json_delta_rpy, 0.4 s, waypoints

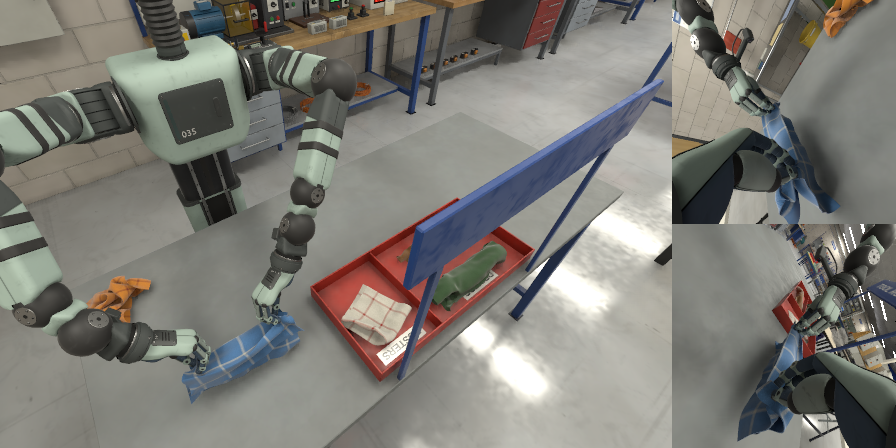R 539 -240 109, 19 -1 -98, 17 98 2, 0, tips 13 41 103, 18 54 105, 3 53 106, -11 49 103. L 534 -59 110, 20 -2 -98, -18 98 -5, 0, tips 13 -39 104, 17 -52 105, 3 -51 105, -11 -45 103. Base. Camera 922 -155 770, -58 39 -72, 57 82 -1

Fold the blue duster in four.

{"right": {"position": {"x": -15.6, "y": 0.4, "z": -17.3}, "rotation": {"roll": 0.1, "pitch": 4.0, "yaw": 0.6}, "thumb": {"thumb_x": 3.7, "thumb_y": 23.1, "thumb_z": -13.7}, "index": {"index_x": -1.0, "index_y": -13.1, "index_z": -4.6}, "middle": {"middle_x": 0.6, "middle_y": -10.2, "middle_z": -4.1}, "ring": {"ring_x": 0.1, "ring_y": -0.7, "ring_z": -0.3}}, "left": {"position": {"x": -16.0, "y": 0.4, "z": -17.6}, "rotation": {"roll": 0.3, "pitch": 4.3, "yaw": -0.9}, "thumb": {"thumb_x": 3.9, "thumb_y": -24.1, "thumb_z": -14.2}, "index": {"index_x": -0.3, "index_y": 15.9, "index_z": -6.0}, "middle": {"middle_x": 0.6, "middle_y": 9.8, "middle_z": -4.4}, "ring": {"ring_x": 0.0, "ring_y": 0.1, "ring_z": 0.0}}, "base": {"forward": 0.0, "left": -0.1, "turn_left": 0.0}}
